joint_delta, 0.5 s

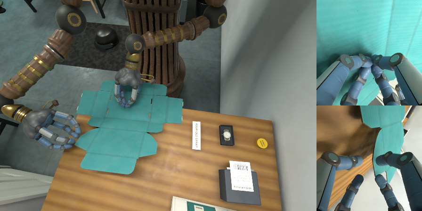R joints -10 41 52 55 29 -101 -85, 819 -166 886, 22 85 -47, 41 36 84, 46, tips 0 -33 179, 32 0 179, 0 32 178, -32 0 179. L joints 71 21 -121 111 -13 -67 -77, 604 -5 819, 68 -14 -72, 56 73 39, 8, tips 0 17 180, 8 4 175, -4 -10 177, -15 2 179. Torso joints 442. Base. Camera 881 234 1531, -38 -10 -92, -17 98 -4

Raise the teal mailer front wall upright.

R421471512570535502484501t500500500i500500500m500500500r500500500 L498497503487500509500507t500499499i519487508m510492504r501499500 T498 B500500500
